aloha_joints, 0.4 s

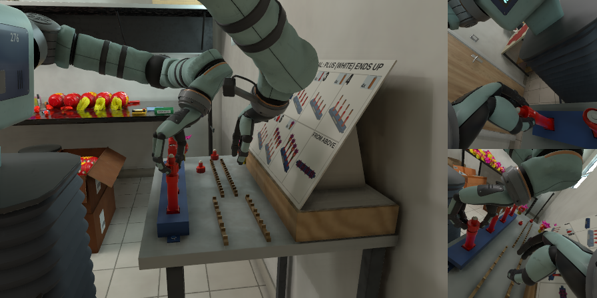R joints 111 43 -121 76 -25 59 92, 520 -71 932, -24 1 -97, 4 100 0, 30, tips 13 18 105, 18 60 105, 4 61 105. L joints 78 28 -65 88 137 -94 -39, 390 -41 907, -2 1 -100, 76 66 -1, 18, tips 13 -23 104, 18 -54 106, 4 -54 105. Torso joints 229. Base. Camera 405 -629 1107, 14 95 -28, 99 -15 0
[1.367, 0.484, -1.134, 1.544, 2.394, -1.646, -0.688, 0.23, 0.013, -0.023, 0.104, 0.018, -0.054, 0.106, 0.004, -0.054, 0.105, 1.939, 0.748, -2.113, 1.323, -0.437, 1.026, 1.599, 0.38, 0.013, 0.018, 0.105, 0.018, 0.060, 0.105, 0.004, 0.061, 0.105, 0.229, 0.000, 0.000, 0.000]

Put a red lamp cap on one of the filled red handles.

[1.450, 0.361, -1.184, 1.357, 2.622, -1.969, -0.925, 0.27, 0.013, -0.021, 0.105, 0.018, -0.056, 0.106, 0.004, -0.055, 0.105, 1.939, 0.748, -2.113, 1.324, -0.437, 1.026, 1.600, 0.38, 0.013, 0.017, 0.105, 0.018, 0.060, 0.105, 0.004, 0.060, 0.105, 0.229, 0.000, 0.000, 0.000]
